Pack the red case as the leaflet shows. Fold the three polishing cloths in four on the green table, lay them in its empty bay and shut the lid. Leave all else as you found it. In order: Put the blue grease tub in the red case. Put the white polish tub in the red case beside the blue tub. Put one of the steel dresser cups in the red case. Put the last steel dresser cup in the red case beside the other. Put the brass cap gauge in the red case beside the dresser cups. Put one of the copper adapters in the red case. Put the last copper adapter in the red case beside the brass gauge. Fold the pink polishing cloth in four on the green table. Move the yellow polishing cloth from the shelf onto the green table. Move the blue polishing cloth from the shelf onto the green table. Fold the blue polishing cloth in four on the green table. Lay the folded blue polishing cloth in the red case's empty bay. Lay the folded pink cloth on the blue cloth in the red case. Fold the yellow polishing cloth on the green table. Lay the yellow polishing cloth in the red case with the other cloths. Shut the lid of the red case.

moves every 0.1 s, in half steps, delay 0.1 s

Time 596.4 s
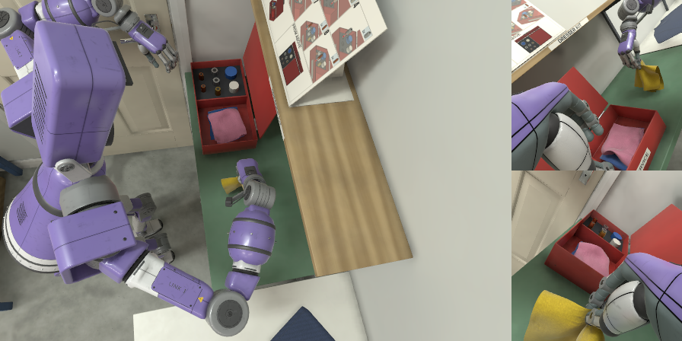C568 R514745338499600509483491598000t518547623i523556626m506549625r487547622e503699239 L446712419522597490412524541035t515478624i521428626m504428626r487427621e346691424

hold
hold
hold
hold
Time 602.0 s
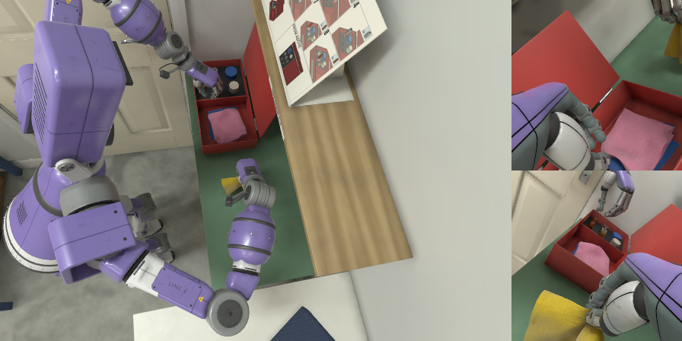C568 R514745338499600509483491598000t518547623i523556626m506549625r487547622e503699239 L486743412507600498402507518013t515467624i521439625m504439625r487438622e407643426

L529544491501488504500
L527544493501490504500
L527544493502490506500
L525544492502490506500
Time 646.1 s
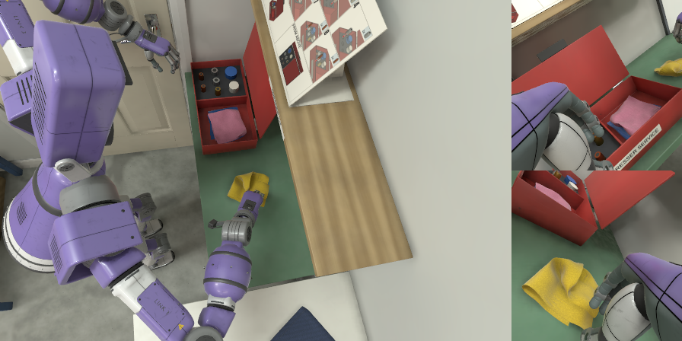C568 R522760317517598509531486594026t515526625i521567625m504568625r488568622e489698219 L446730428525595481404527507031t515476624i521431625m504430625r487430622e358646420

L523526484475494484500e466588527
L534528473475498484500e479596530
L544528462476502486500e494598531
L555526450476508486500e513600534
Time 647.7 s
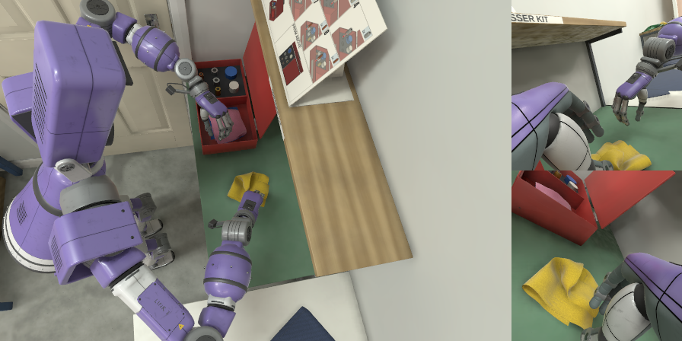C568 R522760317518598509531486594026t515526625i521567625m504568625r488568622e489698219 L493735367509586451425539553031t515476624i521431625m504430625r487430622e407686438

L526496458531520500500
L522498472531516500500
L518498483533514500500
L516498492531512500500
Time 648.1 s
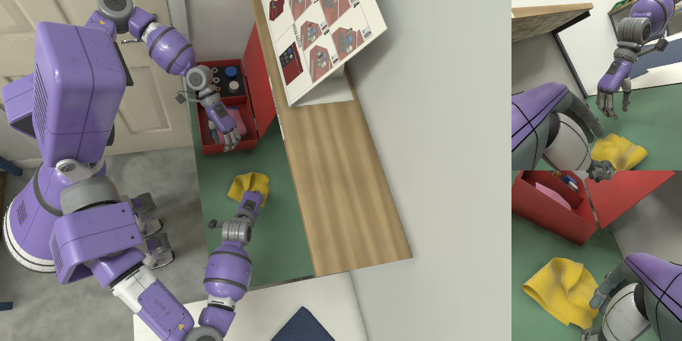C568 R522760317518598509531486594026t515526625i521567625m504568625r488568622e489698219 L497736362505595468432526568031t515476624i521431625m504430625r487430622e421673433

L516496498529508499500
L513498503524506498500
L512498505522504498500
L510496506518504499500e520454474
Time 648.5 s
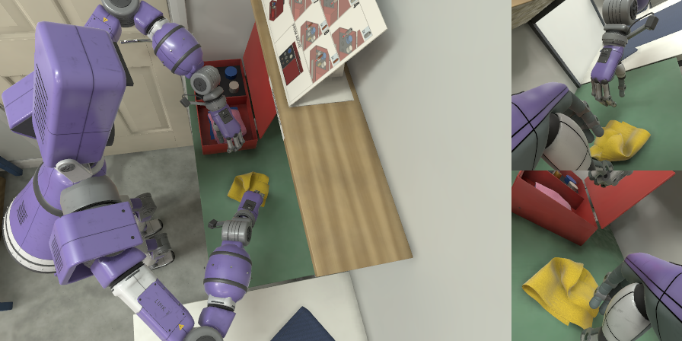C568 R522760317518598509531486594026t515526625i521567625m504568625r488568622e489698219 L500735363505599487435513575031t515476624i521431625m504430625r487430622e428662428

L507496504512502499500e512468482
L503498503508502498500
L501500502504500499500
hold
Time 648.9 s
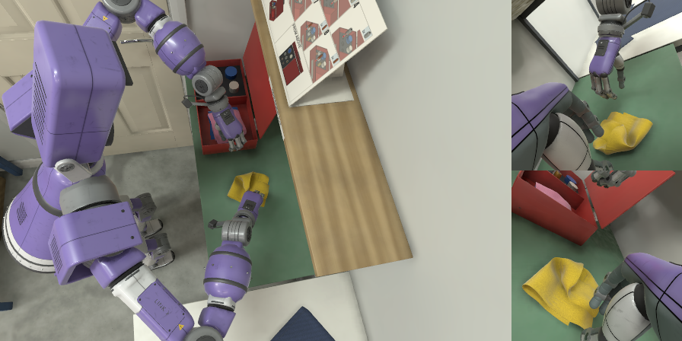C568 R522760317517598509531486594026t515526625i521567625m504568625r488568622e489698219 L501735364506600493436509577031t515476624i521431625m504430625r487430622e430657425

hold
hold
R501502502t500506500i500498501m500496500r500496500 L505506497499502498500t500496500i500503500m500504500r500504500
R499504504502500499500t500507499i500496500m500495500r500494500 L511512493501504496500t500495500i500504500m500505500r500505500
R500506506504502499500t500507500i500495500m500495500 L517520487500506494500m500505500r500505500
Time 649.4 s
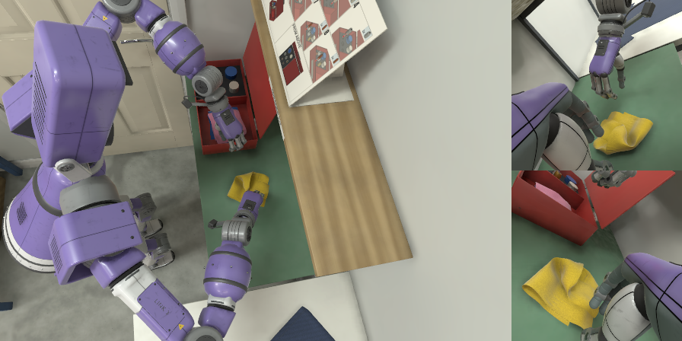C568 R522760317518598509531486594022t515529625i521567626m504566625r488566622e489698220 L502736364506600493437510577027t515474624i521432625m504432625r487432622e431658424

R500506506504502499500t500505500i500494500m500495500r500494500 L525524483500508492500t500496500i500504500m500505500r500505500
R500508508504502499500t500504500m500495500r500494500 L530530480499510490500i500504500m500505500r500505500
R500510508506502498500t500505500i500495500m500495500r500494500 L531532477499510488500t500497500i500504500m500505500r500505500
R500510508506502498500t500505500i500494500m500495500r500494500 L531534477499508488500t500497500i500504500m500505500r500505500
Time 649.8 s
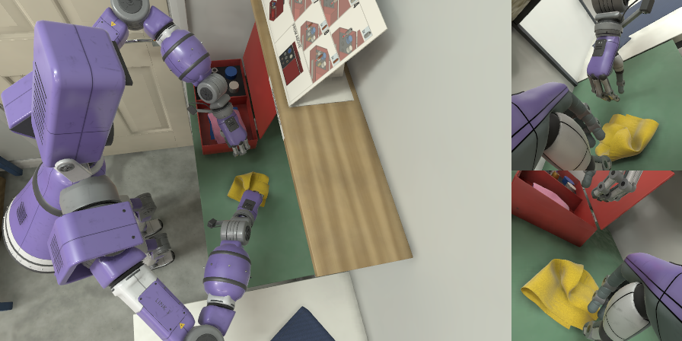C568 R522762319519598512532483593009t515536625i521560626m504559625r488558622e489700220 L508741360512599492443513581017t515470624i521437625m504439625r487438622e437665423

R500510508506502498500t500504500i500494500m500495500r500494500 L529534478501508487500t500497500i500504500m500505500r500505500
R500510508505502497500t500505500i500494500m500495500 L531534477501510487500t500496500i500504500m500505500r500505500
R500510508505502497500t500502500i500497500m500499500 L529532478499510490500t500496500i500504500m500505500r500505500
R499510511504502499500t500506498i500496498m500498499 L526534481500508492500t500496500i500504500m500505500r500505500
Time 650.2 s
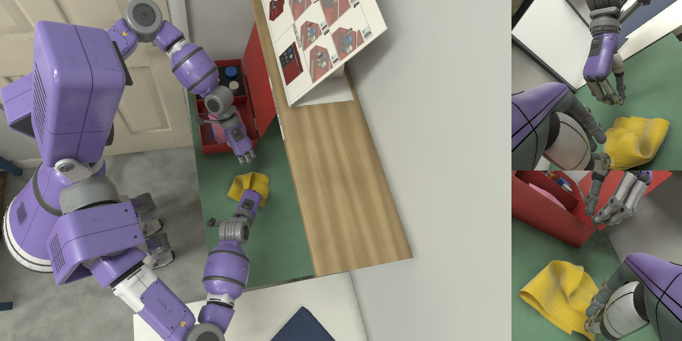C568 R522764321521596516533478592000t515541625i521553626m504553625r488551622e489702221 L515749354521597491451518585006t515465624i521443625m504446626r487446622e443674420

R499512511504502499500t501511496i500493497m500497498 L525536485500506492500t500496500i500505500
R499514513t501515494i499491496m500496498 L520536489500504494500t500496500i500505500
R501516512t500506498i500495499m500499500 L514536492t500496500i500504500m500501500
R502514514t500503499i500497499 L511538493499500498500t500496500
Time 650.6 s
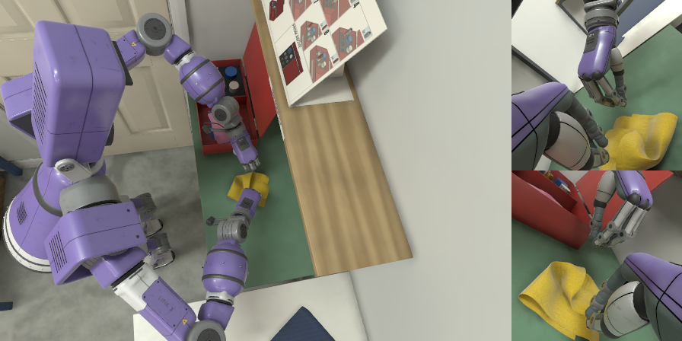C568 R522767324521596518534476591000t515544624i521553626m504551624r488551622e490705223 L520757351524597490455520587000t515461624i521448626m504449626r487449622e447682418

R500516515t501502499e510508514 L511540493t500497499i500503499m500502499
R499516513 L511538495t502485494i499510496m500505497
R499514513 L510534497t504472486i498518492m500508495
R498512509t500503499 L507526496t503479491i499514494m500505497
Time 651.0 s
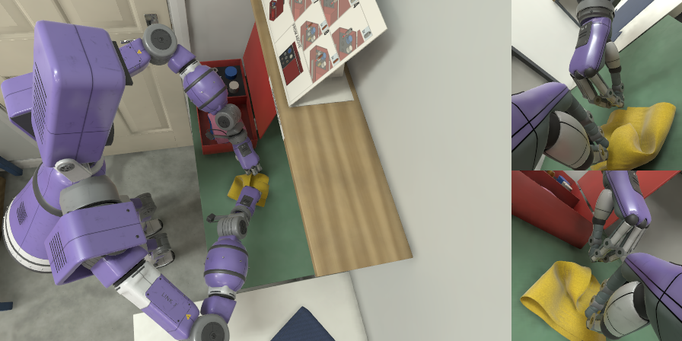C568 R522770326521596518534476591000t515543624i521553625m504551625r488551622e491708225 L522765350525596490455520587000t515456623i521449625m504452624r487449622e449689416

R500506506 L505516497t502490496i499508497m500502499
L502508499t502490496i497508496m501503499r500504500
Lt504477489i495515493m501508497
Lt506467480i496523488m501511494
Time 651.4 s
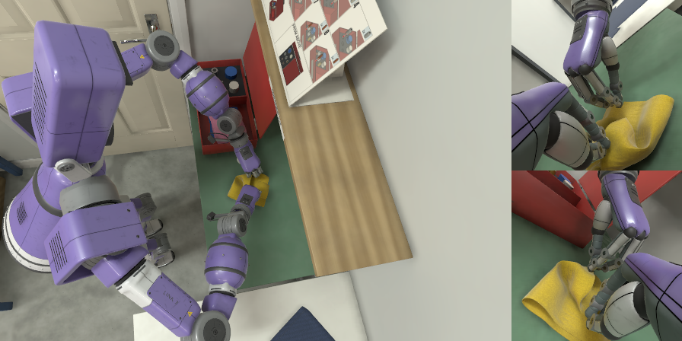C568 R522771327522596518534476591000t515543624i521553625m504551625r488551622e492708226 L523767350525596490455521587000t514454622i522449625m504452625r487452622e449691415

hold
Lt506470481
L500502500m498511494
R500502500
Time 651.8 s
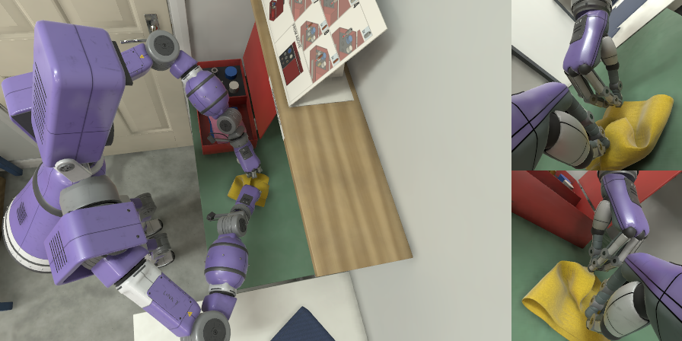C568 R522771327522596518534476591000t515543624i521553625m504551625r488551622e492708226 L523767350525596490455521587000t516453622i522449626m507452625r487453622e449691415

R500504500 L500504500
R500506500 L500508500
R500506500 L500512500
R500506500 L500512500
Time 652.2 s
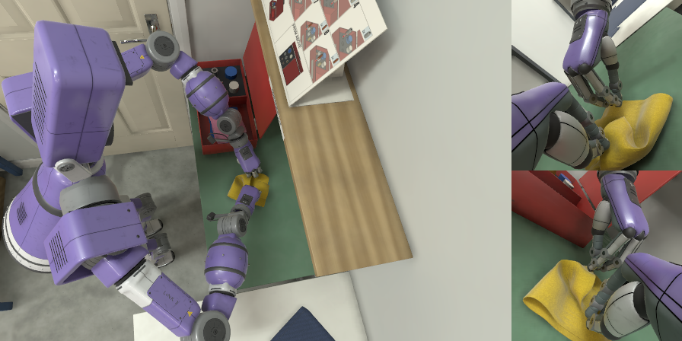C568 R522772327521596518534476591000t515543624i521553625m504551625r488551622e491709226 L523769350525596490455521587000t514452621i522450625m504452625r487453622e449692415

R500506500 L500512500
R500506500 L500510500
R500506500 L500512500
R500506500t501504499 L500512500
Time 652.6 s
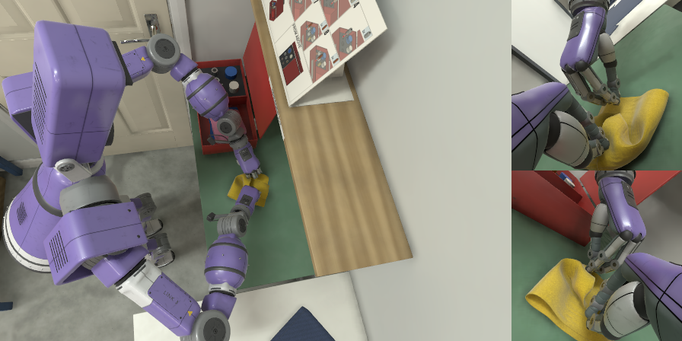C568 R522773327522596518534476591000t515543624i521553625m504551625r488551622e491710227 L523771350525596490455521587000t514452621i522450625m504452625r487453622e449694415

R500508500 L500512500
R500506500 L502510499
R500506500 L500512500
R500506500t500503499 L500512500
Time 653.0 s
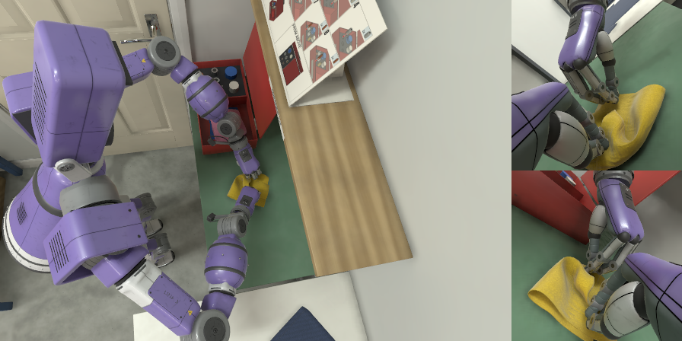C568 R522775327522596518534476591000t515543624i521553626m504551625r488551622e491710227 L523774350525596490455521587000t514452621i522450625m504452625r487453622e449697414

R500506500 L500510500
R500506500 L500508500
L500508500
R500502500t501504499r500498500
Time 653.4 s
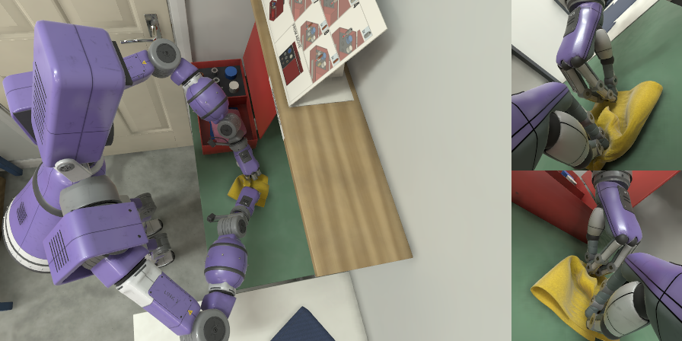C568 R522776327521596518534476591000t515543624i521553625m504551625r488551622e491711227 L523776350525596490455521587000t514452621i522450625m504452625r487453622e449698414

Rt501509497i499494498m500499499r500496500
Rt502514495i499491497m500497499
hold
hold
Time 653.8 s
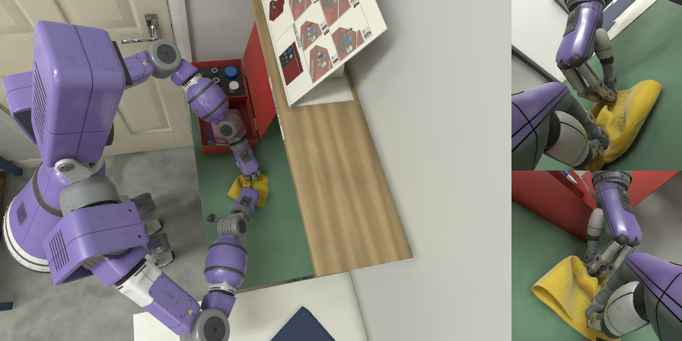C568 R522776327522596518534476591000t515545623i521553626m504551625r488547622e491711227 L523776350525596490455521587000t514452621i522450625m504452625r487453622e449698414

L500502500
R500502500
R500504500t501508497i499493497m500499499r500504500
R502504501t501502500i499496499m500501500r500501500 L500504500
R502504501t501507497i499493497m500499499r500499500
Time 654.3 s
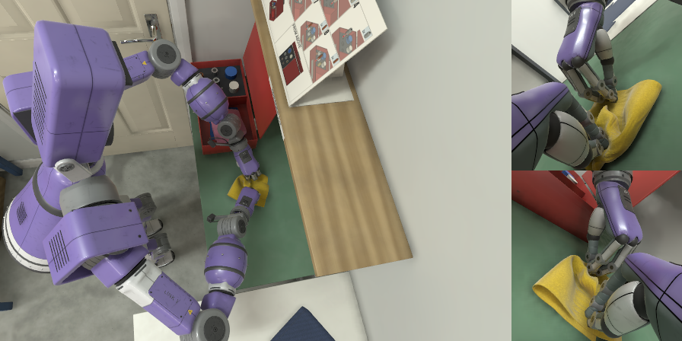C568 R522776327522596518533476591000t514544624i521553626m504552625r488549622e491711227 L523776350525596490455521587000t514452621i522450625m504452625r487453622e449699414

Rt502513495i499490496m500497498
R500506500
R500504500
Rm501497499
hold
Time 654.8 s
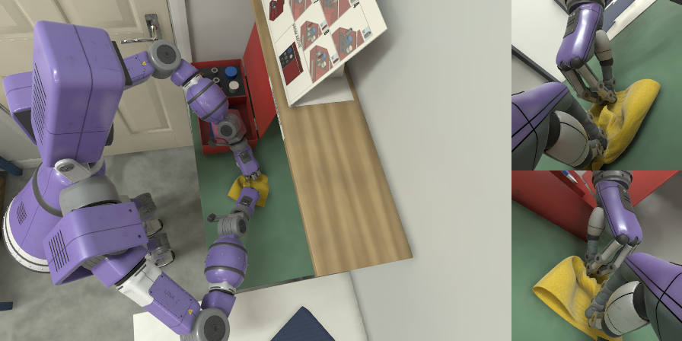C568 R522777327522596518533476591000t514546623i521553626m504552625r488547622e491712227 L523776350525596490455521587000t514452621i522450625m504452625r487453622e449699414

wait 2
R501504498
R503504495
R504504493
R506504490
R507504488 L502504499
